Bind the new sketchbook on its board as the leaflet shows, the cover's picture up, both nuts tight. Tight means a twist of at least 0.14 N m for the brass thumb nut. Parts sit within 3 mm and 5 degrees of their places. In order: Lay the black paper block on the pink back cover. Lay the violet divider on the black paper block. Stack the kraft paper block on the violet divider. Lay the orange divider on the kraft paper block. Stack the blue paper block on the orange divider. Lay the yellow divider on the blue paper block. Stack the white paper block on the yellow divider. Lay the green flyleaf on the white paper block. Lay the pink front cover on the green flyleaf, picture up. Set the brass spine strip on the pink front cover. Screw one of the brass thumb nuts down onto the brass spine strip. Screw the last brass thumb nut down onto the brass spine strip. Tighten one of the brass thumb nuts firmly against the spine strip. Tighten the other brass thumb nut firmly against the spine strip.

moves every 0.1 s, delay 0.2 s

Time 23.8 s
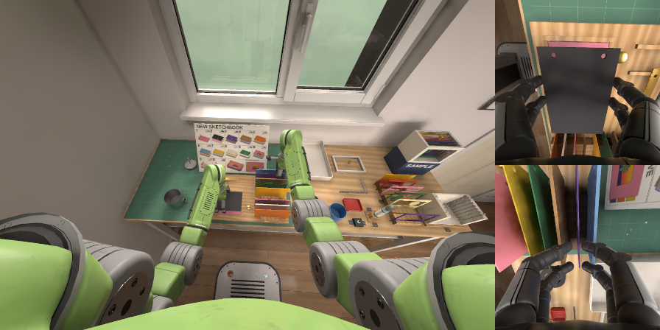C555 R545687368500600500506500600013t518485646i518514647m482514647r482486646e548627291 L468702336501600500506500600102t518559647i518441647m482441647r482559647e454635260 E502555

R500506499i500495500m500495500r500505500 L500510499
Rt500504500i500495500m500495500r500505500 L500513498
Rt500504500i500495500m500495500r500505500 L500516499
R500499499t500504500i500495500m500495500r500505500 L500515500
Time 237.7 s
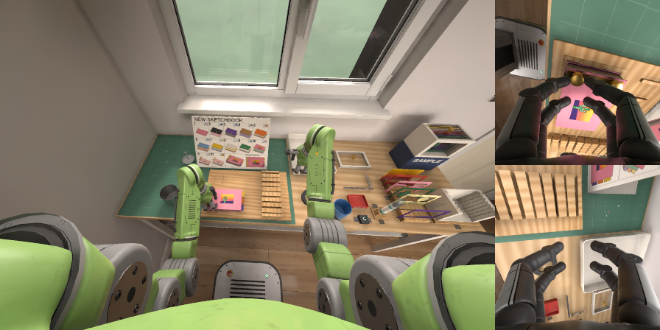C555 R560661364497597526506475597039t519472647i518528647m482528647r482472647e554625275 L457691329514599503484499599019t519517646i518482646m482483646r482516646e451645252 E502555

hold
Lt500483493i500524489m500514493r500486493
L500501499500502500500m500513494
L500501498500510500500
L500500497500518500500
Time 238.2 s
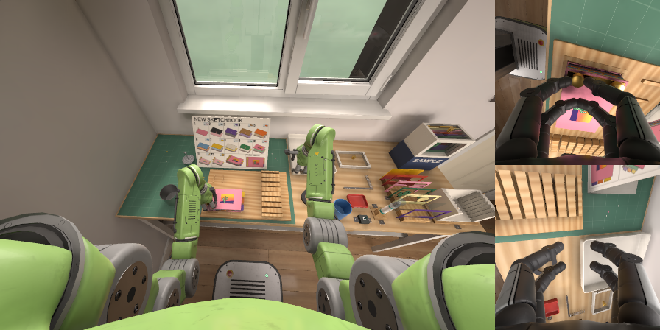C555 R560661364497597526506475597039t519472647i518528647m482528647r482472647e554625275 L457691329514599503484499599016t518516645i518484645m482494641r482505642e451645252 E502555

L500500496500526500500
L500500495500531500500
L500501495500526500500
L500501497500517500500
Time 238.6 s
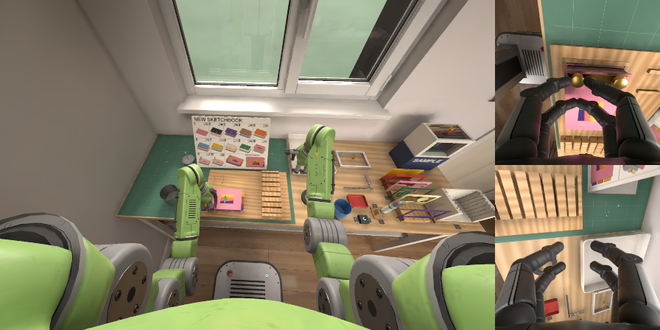C555 R560661364497597526506475597039t519472647i518528647m482528647r482472647e554625275 L457691328514599499511499599016t519516645i518484645m482494642r482505642e451645253 E502555

L500500498500508499500
L501500498
hold
hold
